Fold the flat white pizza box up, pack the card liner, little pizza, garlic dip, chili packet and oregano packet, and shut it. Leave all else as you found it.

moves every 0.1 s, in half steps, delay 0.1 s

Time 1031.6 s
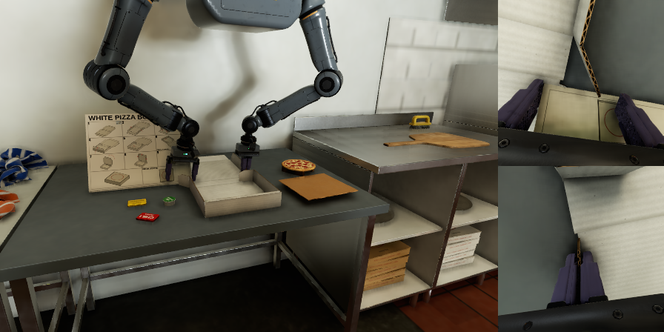C518 R497612570491600497408491462008e574511545 L433609537482598501411485456094e400510472

hold
hold
hold
hold
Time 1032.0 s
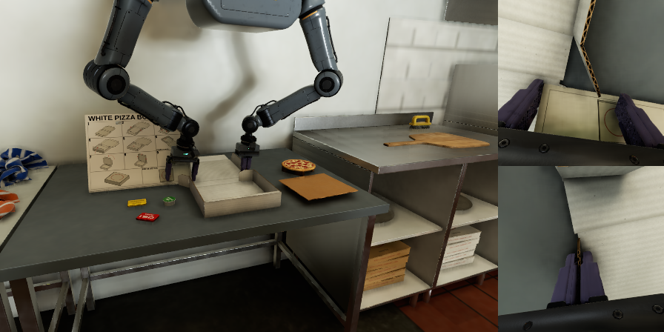C518 R497612570491600497408491462008e574511545 L433609537482598501411484456094e400510472

hold
hold
hold
hold
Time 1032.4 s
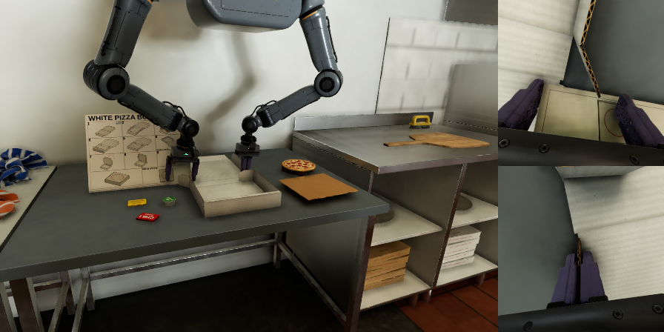C518 R497612570491600497408491462008e574511545 L433609537482598501411485456094e400510472

hold
R550512525
hold
hold
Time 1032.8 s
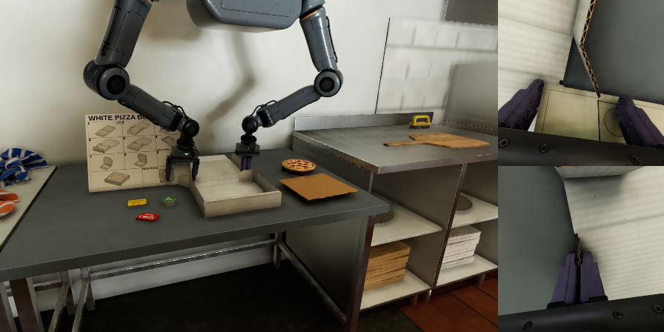C518 R497612570491600497408491462008e574511545 L433609537482598501411485456094e400510472

hold
hold
hold
hold
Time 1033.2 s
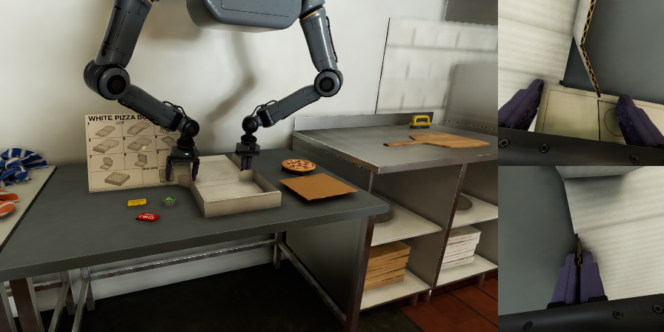C518 R497612570491600497408491462008e574511545 L433609537482598501411484456094e400510472

hold
R550508525 L444510474
R550508525
hold
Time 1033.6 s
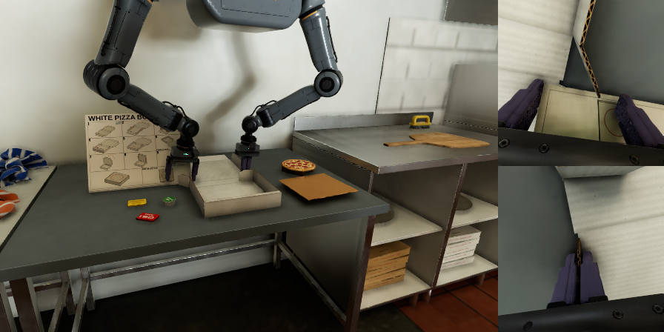C518 R497612570491600497408491462008e574511545 L433609537482598501411484456094e400510472

hold
hold
L445510472
hold
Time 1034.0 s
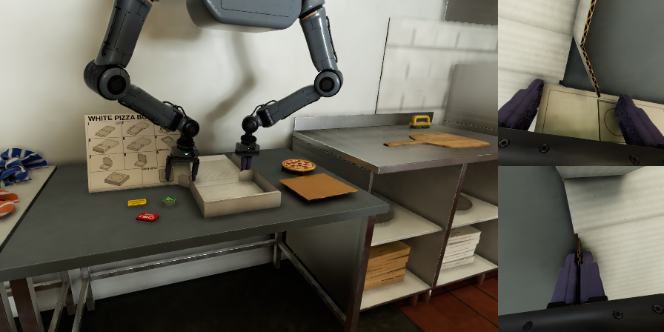C518 R497612570491600497408491462008e574511545 L432609537482598500412484456094e401510472

hold
hold
hold
hold
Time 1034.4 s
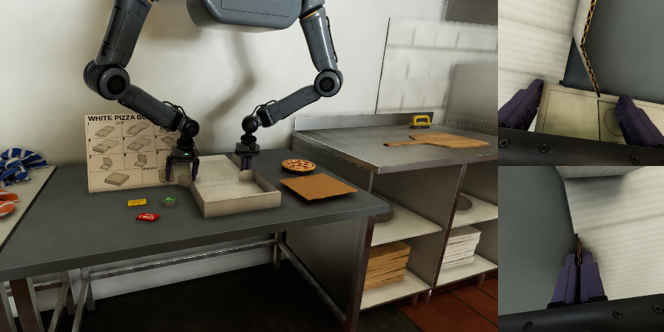C518 R497612570491600497408491462008e574511545 L433609537482598501412484456094e400510472

hold
hold
hold
hold
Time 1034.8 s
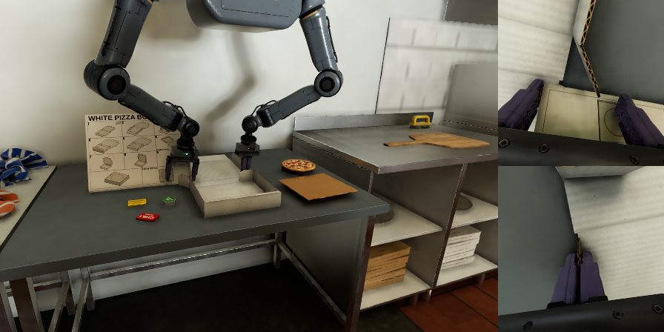C518 R497612570491600497408491462008e574511545 L433609537482598500412484456094e401510472

hold
hold
hold
hold
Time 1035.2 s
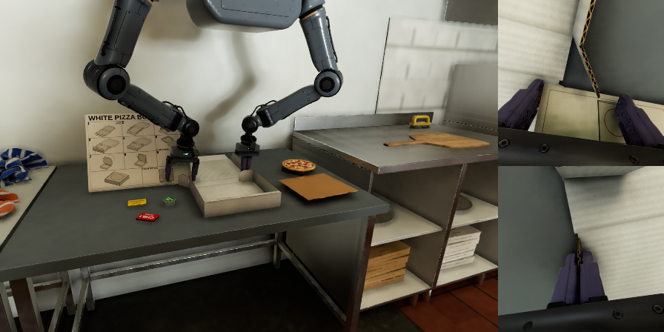C518 R497612570491600497408491462008e574511545 L433609537482598501412484456094e400510472

hold
hold
hold
hold
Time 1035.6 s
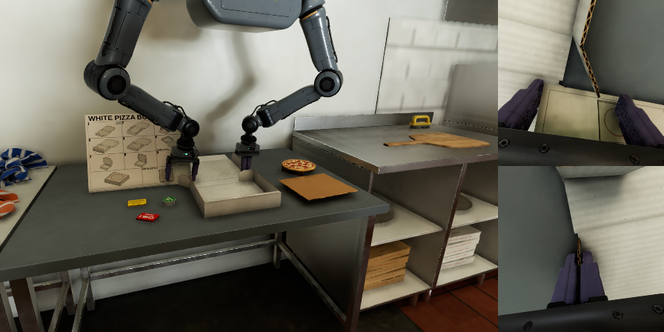C518 R497612570491600497408491462008e574511545 L433609537482598500412484456094e401510472

hold
hold
hold
hold
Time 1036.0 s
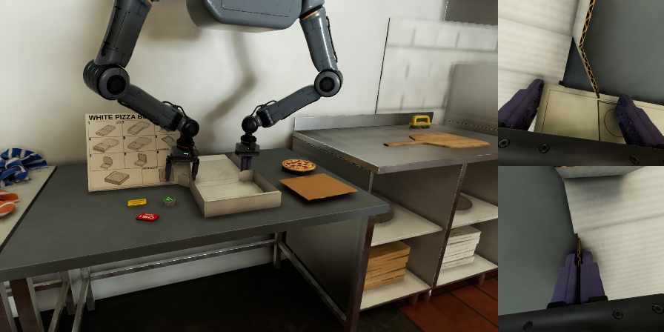C518 R497612570492600497408491462008e574511545 L432609537482598501412484456094e400510472

hold
hold
hold
hold
